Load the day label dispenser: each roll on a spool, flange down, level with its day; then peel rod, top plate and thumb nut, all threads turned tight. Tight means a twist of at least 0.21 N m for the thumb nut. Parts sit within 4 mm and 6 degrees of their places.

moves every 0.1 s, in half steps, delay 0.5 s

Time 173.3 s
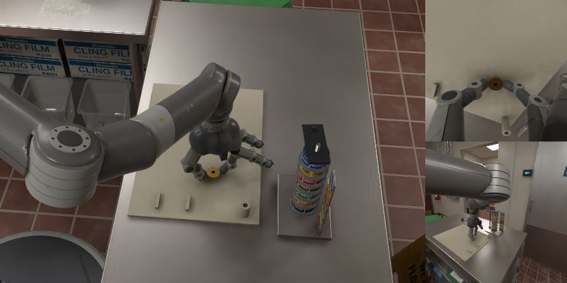C551 R503777449500600501595500533029t500472676i530625656m500524678r470625657e447673376

R500462500t500509498i500492506m500487496r500492506
R500450500i500492506r500492506
R500448500i500492505r500492505e498470496
R500458500i500492505r500492505
R500472500i500492505r500492505
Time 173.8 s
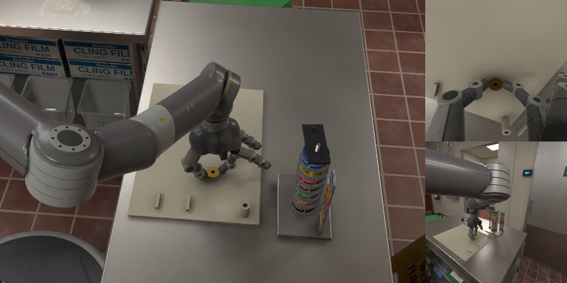C551 R503777449500600501595500533027t500472676i530620661m500522678r470620661e447672376

Ri500492505r500492505
R500498500i500492504r500492504
hold
hold
R500472500500498500500t500508497i500496502r500496501
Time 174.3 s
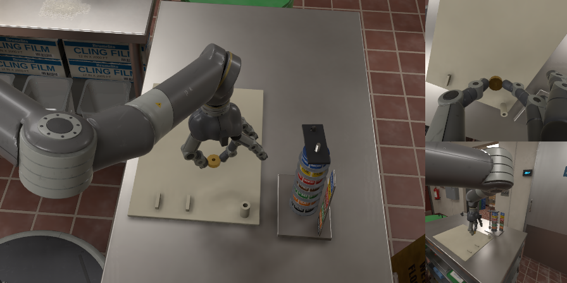C551 R503764449500600501595500533027t500473676i530607670m500523678r470607670e446664374

R502442500500494500500e496462498
R510418497500492500500e494452497
R521404492500490500500e494448499
R536402485498490500500e499452506
R546410482498490502500
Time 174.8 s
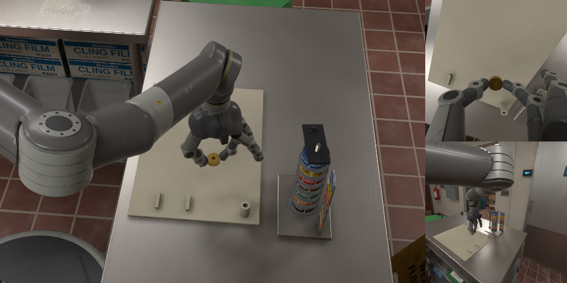C551 R503763449500600501594500533027t500473676i530598675m500523678r470597675e446663374

R554416481500488502500
R560418478500488500500
R569426472500490500500
R577438469500490500500e521494530
R586452466498488500500e527506537
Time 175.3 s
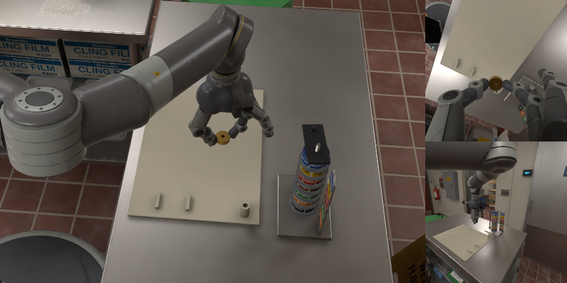C551 R508741447501600500592499540026t500473675i530595677m500523678r470594676e445651374

R590466462498488500500
R594480463498490500500
R592494465498490498500
R577504469498492498500
R557508475498494498500
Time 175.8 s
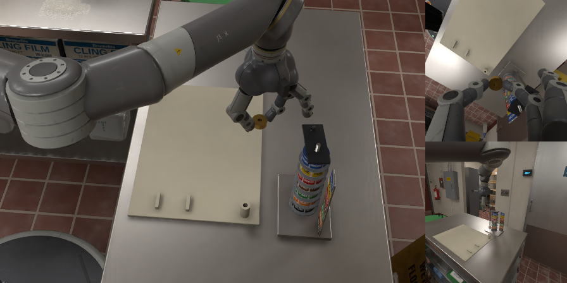C551 R526720441500600501587500550026t500473675i530595677m500523678r470594676e448643380

R532516485498496496500
R513522493
hold
R502504500
hold
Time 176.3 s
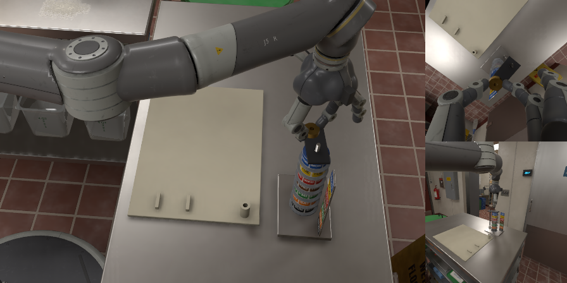C551 R552715431498600501581501559026t500473675i530595677m500523678r470594676e459649397

hold
hold
R498504500
R498508502
R500510502
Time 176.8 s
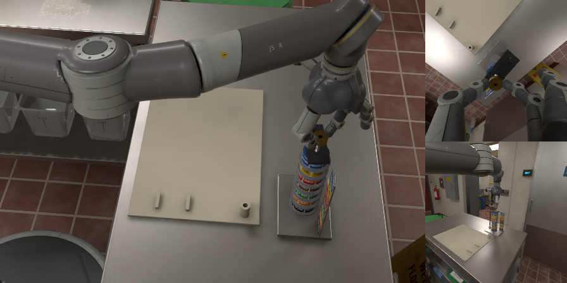C551 R555718429500600500580500560026t500473675i530595677m500523678r470594676e461652400

R500508500
R500508500
R498510500
R498510500
R500510500
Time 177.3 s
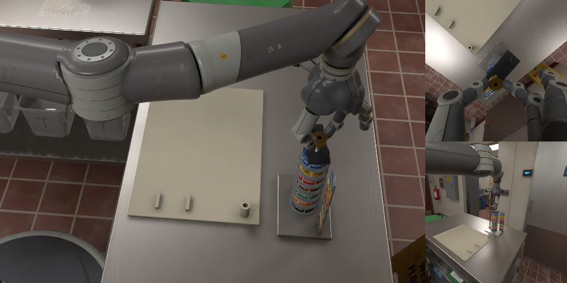C551 R555720429500600500580500560026t500473675i530595677m500523678r470594676e460652400

R500510502
R500510502
hold
hold
hold
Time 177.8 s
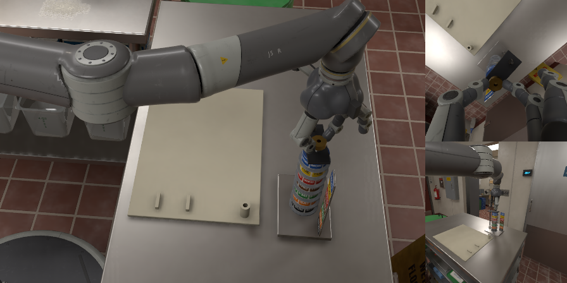C551 R555722429500600500580500560026t500473675i530595677m500523678r470594676e460653400

R498500502500528500500
R498500502500558500500
R498500502500580500500
R498500502500594500500e502486504
R498500502500598500500
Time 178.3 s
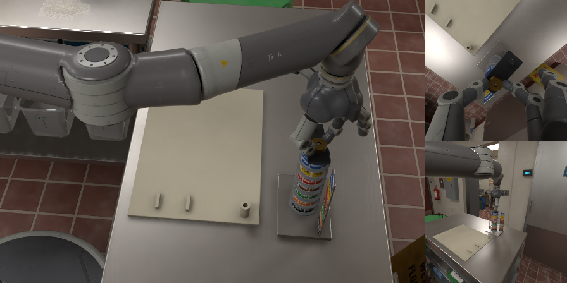C551 R555724429500600500580500560026t500473675i530595677m500523678r470594676e461654400

R498500502500600500500
R498498502500602500500
R498500502500604500500
R498500502500604500500
R498498504502606500500
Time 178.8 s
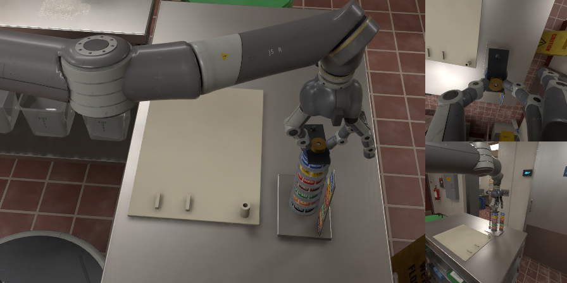C551 R555724429500600500600500497026t500474675i530595677m500523678r470594676e460651400

R498498504502606498500
R498500504500606500500
R498498504500604500500
R498498504500604500500
R498498504500604500500
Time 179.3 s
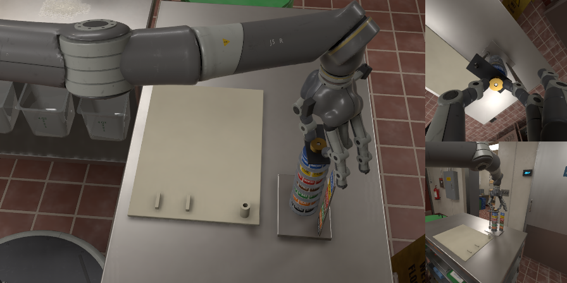C551 R555724429500600499552499414026t500474675i530595677m500523678r470594676e460645403

R500498504500606500500
R500498504500606498500
R498498502500604498500
R498498502502600500500
R500498502502598500500e501492512
